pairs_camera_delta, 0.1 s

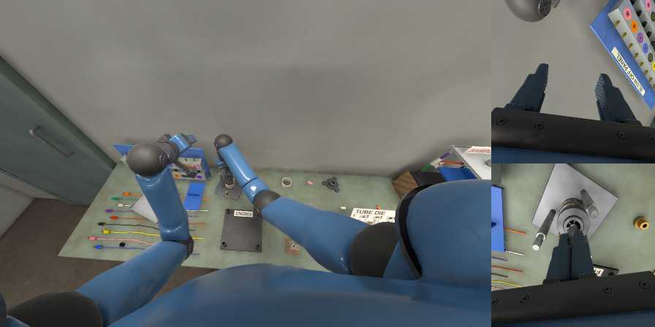R -93 43 879, 0 59 81, 93 -31 22, 6. L -215 -66 578, 1 -26 97, -81 57 16, 64. Base. Camera 902, 0 -59 -81

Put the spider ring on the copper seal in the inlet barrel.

R: position x=+0 y=+8 z=+11 rotation rx=+0.0 ry=+0.0 rz=+0.1 grip=-6 | L: position x=+0 y=+0 z=+0 | base forward=+0 left=+0 turn_left=+0.0
